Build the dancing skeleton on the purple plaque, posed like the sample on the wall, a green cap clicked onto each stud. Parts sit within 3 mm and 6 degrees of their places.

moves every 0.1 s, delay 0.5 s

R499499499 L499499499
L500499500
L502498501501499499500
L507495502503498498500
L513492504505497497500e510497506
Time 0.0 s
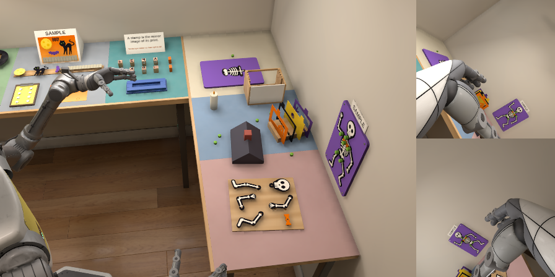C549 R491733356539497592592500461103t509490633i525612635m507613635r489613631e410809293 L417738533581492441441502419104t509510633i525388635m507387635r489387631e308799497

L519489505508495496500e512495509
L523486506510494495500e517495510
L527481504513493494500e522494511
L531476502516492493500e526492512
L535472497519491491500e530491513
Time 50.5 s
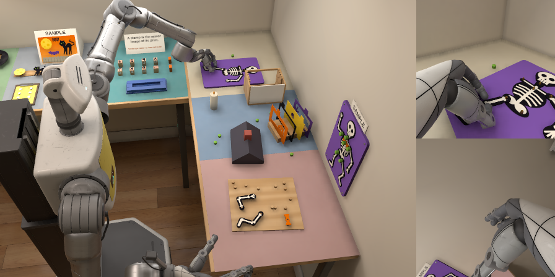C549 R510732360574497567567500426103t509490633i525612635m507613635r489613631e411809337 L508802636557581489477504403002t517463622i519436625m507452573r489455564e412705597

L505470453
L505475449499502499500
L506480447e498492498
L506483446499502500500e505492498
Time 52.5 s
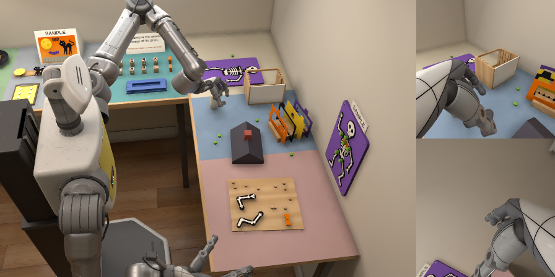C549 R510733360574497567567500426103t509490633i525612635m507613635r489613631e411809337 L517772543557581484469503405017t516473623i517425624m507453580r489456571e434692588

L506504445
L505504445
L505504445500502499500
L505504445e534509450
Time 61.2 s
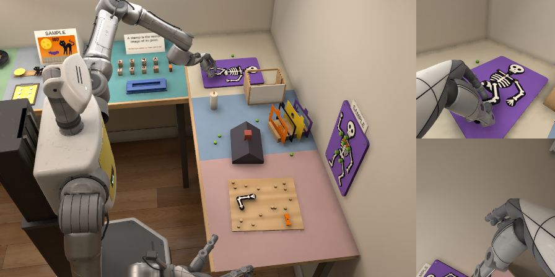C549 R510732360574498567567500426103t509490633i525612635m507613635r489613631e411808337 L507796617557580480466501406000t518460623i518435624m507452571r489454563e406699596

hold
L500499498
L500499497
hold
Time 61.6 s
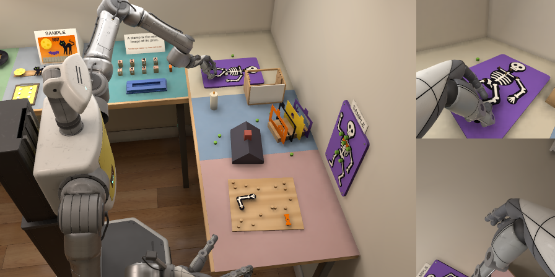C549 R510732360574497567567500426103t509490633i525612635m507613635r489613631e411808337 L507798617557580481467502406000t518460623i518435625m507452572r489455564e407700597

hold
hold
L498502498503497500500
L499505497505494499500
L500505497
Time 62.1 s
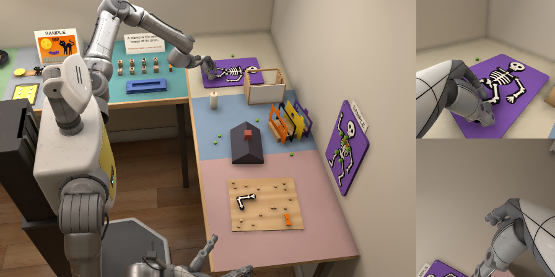C549 R510732360574497567567500426103t509490633i525612635m507613635r489613631e411809337 L507798616557580481467502406000t518460623i518435625m507452573r489455564e407700597

L500504498501498499500
L499504499
L499505499
hold
hold
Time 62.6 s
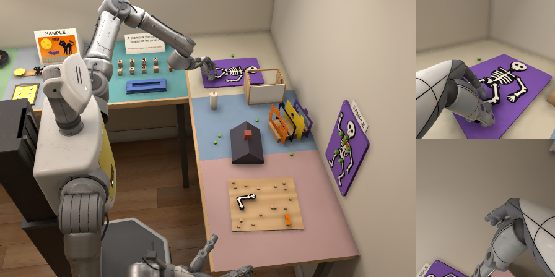C549 R510732360574497567567500426103t509490633i525612635m507613635r489613631e411809337 L507800616558580486471505405000t518460623i518435625m507452573r489455564e408701597

hold
L499500499t501497499i501504498r500500501
Lt500499499i500501499r500500501
Lt500501500i500499500r500500499
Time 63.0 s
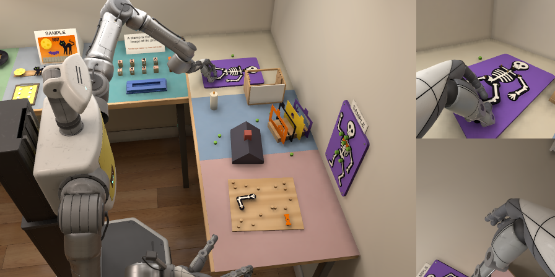C549 R510732360574497567567500426103t509490633i525612635m507613635r489613631e411808337 L507802616559580488472506404000t518460623i518435625m507452573r489455564e410702597

L499498500r500500499
L499492499t500501500i500499500
L499483499t499504500i499497500m500500502r500501502
L500472495t499507499i499495499m500501504r500501505
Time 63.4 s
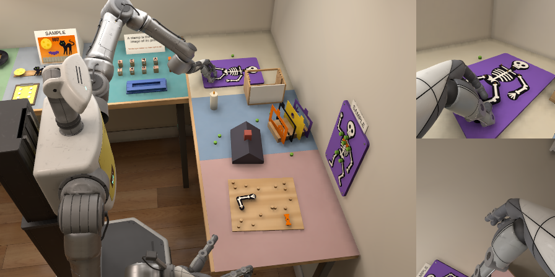C549 R510732360574497567567500426103t509490633i525612635m507613635r489613631e411808337 L507802616559580488472506404000t518460623i519435625m507452573r489455565e410703597

L501462490t499509499i499492499m500500502r500501505
L502456481500499499500t498509499i499492499m500500502r500500504
L503456472500497499500i499495500m499500504r500500503
L505461463500497500500i500499500
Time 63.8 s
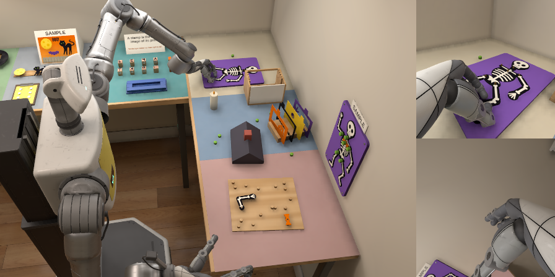C549 R510732360574497567567500426103t509490633i525612635m507613635r489613631e411809337 L507802616559580488472506404001t518461623i519434625m507452573r489455564e410702597

L506467455499496500500e503490497
L507476450499496499500m500500501
L508483447499496499500
L508491446500496499500
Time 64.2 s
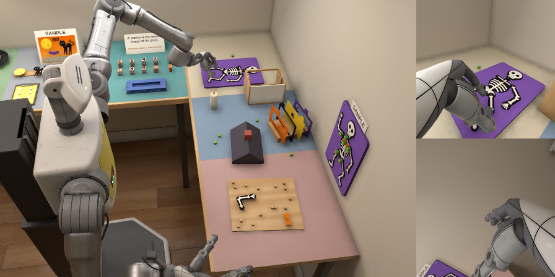C549 R510732360574497567567500426103t509490633i525612635m507613635r489613631e411809337 L508788612560579488473506404014t516470622i517426624m507453576r489456569e402697596

L508496444500495499500
L508499443499495499500e552496491
L508500444499495499500e556496487
L508501444500495499500e561499483
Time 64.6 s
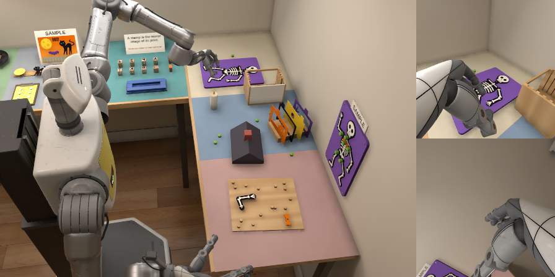C549 R510732360574497567567500426103t509490633i525612635m507613635r489613631e411809337 L510774594561579492479506402018t516473622i517425624m506453580r489456571e402693595

L507502443500495499500e563502479
L508502443499495499500e564502473
L508502444499495499500e563504467
L508502445499495499500
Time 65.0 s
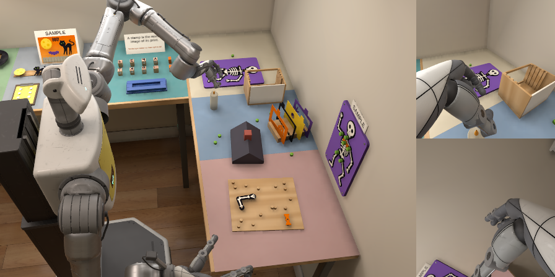C549 R510732360574497567567500426103t509490633i525612635m507613635r489613631e411809337 L513771572562578495486505401018t516473622i517425624m506453580r489456571e418692593

L507503445499495500500
L507504445499495500500
L507504445500496499500e551506449
L507505445500496499500e548493438
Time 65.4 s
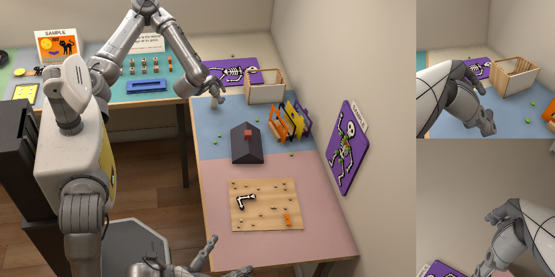C549 R510733360574497567567500426103t509490633i525612635m507613635r489613631e411808337 L516772549564577500493505400018t516473622i517425624m506453580r489456571e443692584

L507504445499495499500e542485429
L507505445499495499500e534481427
L507506446499496499500e526483424
L507506447499496499500e520491430
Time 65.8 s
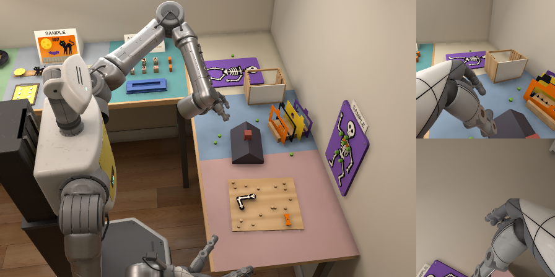C549 R510733360574497567567500426103t509490633i525612635m507613635r489613631e411809337 L519773526564577504501504400018t516473622i517425624m506453580r489456571e466696567

L507507447499495500500e515498435
L507509447499495500500e512505438
L507510447499496499500e509512444
L506511448499496499500e505513445
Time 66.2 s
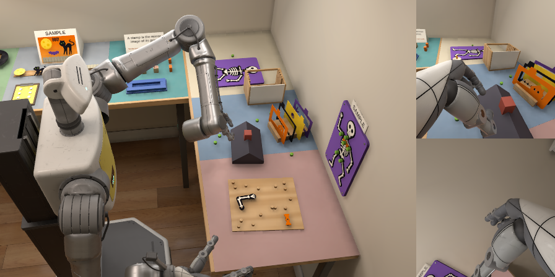C549 R510733360574497567567500426103t509490633i525612635m507613635r489613631e411809337 L522776503565576508508503400018t516473622i517425624m506453580r489456571e484691539

L506513449499496499500e501513444
L506515451499496499500
L506517455499496499500
L504519465
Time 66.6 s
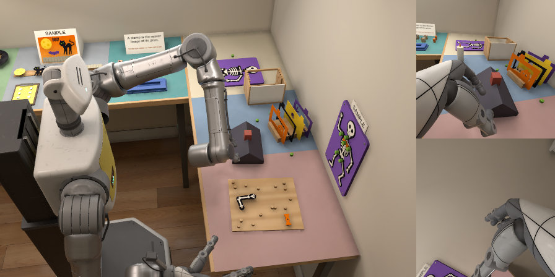C549 R510733360574497567567500426103t509490633i525612635m507613635r489613631e411809337 L525779480565575512516503401018t516473622i517425624m506453580r489456571e491689510

L502520476499499499500
L501517488
L500512496499500500500
L499506499
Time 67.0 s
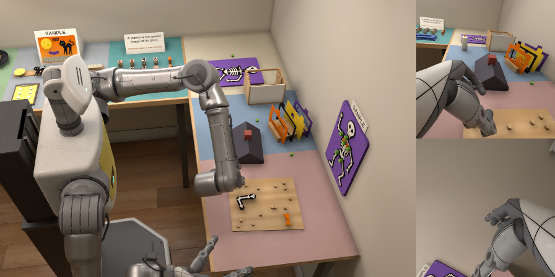C549 R510733360574497567567500426103t509490633i525612635m507613635r489613631e411809337 L528785458565574517522502403018t516473622i517425624m506453580r489456571e491696486

hold
hold
L499499501
hold
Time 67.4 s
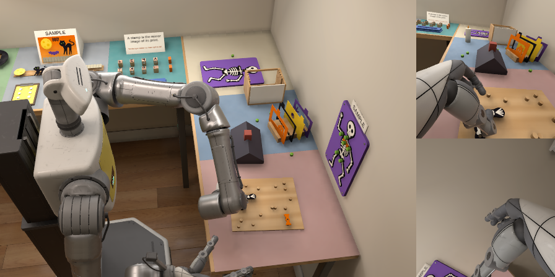C549 R510733360574497567567500426103t509490633i525612635m507613635r489613631e411809337 L529793447565574519526502403018t516473622i517425624m506453580r489456571e491706475

hold
L499499502
L499500503
hold
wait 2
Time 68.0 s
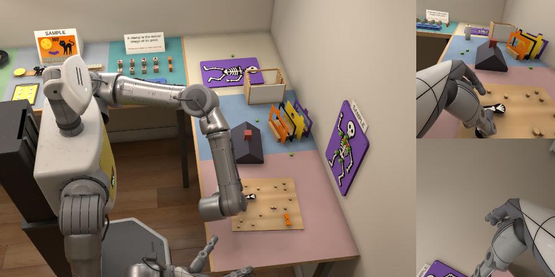C549 R510733360574497567567500426103t509490633i525612635m507613635r489613631e411809337 L529795446565574518525501403018t516473622i517425624m506453580r489456571e491707475

L501503501t500497500i500503500
L503507501t501495500i501505500
L503510501i501505500
L502511501t501496500i501505500e502517499
L501510501t501496500i500505500e502516502
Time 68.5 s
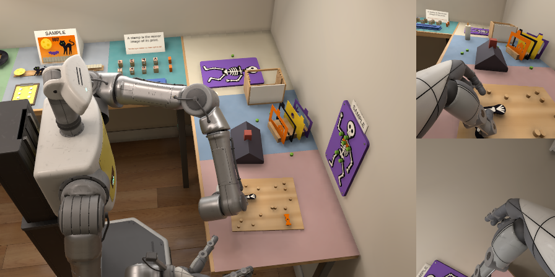C549 R510733360574497567567500426103t509490633i525612635m507613635r489613631e411809337 L529795447565574518525501403018t516473622i517425624m506453580r489456571e491707475

L500507501t501496500i500505500e502514504
L499503500t500496501i500505500
Lt501496501i501505500
Lt501496500i501506500
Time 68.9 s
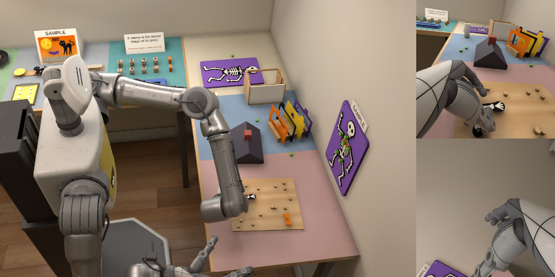C549 R510733360574497567567500426103t509490633i525612635m507613635r489613631e411809337 L531798447565574518526501403011t517469622i518430624m506453580r489456571e491710475

Lt501494500i501506500
Lt500498499i500501499
L499497501t500495498i500504497m500500499r500500499
L499492501t501494497i501506496m500500496r500500497
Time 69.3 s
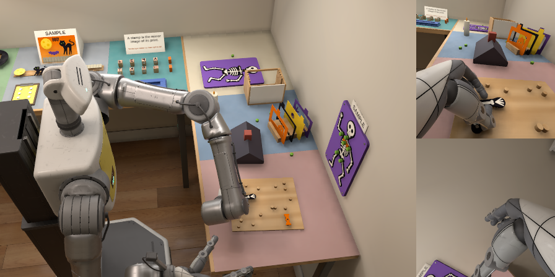C549 R510733360574497567567500426103t509490633i525612635m507613635r489613631e411809337 L531801447565574518526501403004t517464622i519435624m507453580r489456571e492715476

L499484503t501494498e499485501
L499475510m500500496r500500497e500477508
L500468520500499499500m500500497r500500497e501472518
L500467533m500500497r500500497e502471529
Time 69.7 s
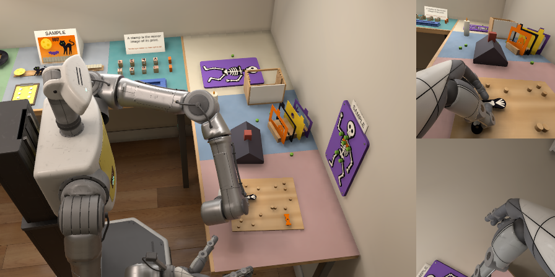C549 R510733360574497567567500426103t509490633i525612635m507613635r489613631e411809337 L531801447565574518525501403001t518462623i519437625m507453580r489456571e492715476

L500470544500499500500m500500497r500500497e501470538
L501474550
L501479552m500500497r500499497
L501482553
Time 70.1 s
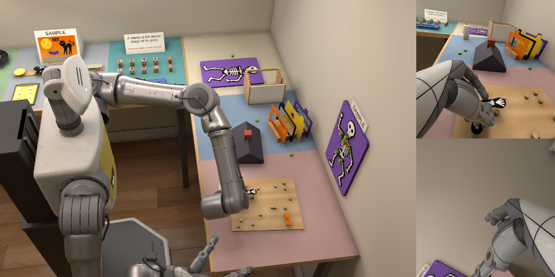C549 R510733360574497567567500426103t509490633i525612635m507613635r489613631e411809337 L531794449565574518525501403001t518462623i519437624m507453576r489456568e492709478

L500484553501498500500
L501486553m500499499r500499499
L501488554
L500489555
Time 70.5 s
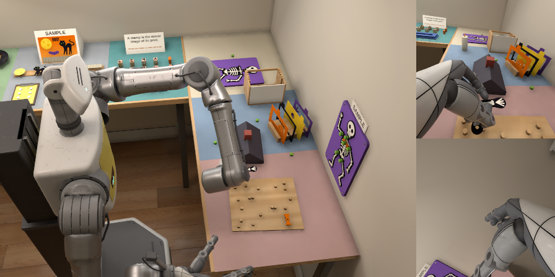C549 R510733360574497567567500426103t509490633i525612635m507613635r489613631e411809337 L532782467565574518526500403001t518462623i519437624m507453572r489456564e492696493

L500490555500499500500
L501491554
L501492555
L501493555500499500500
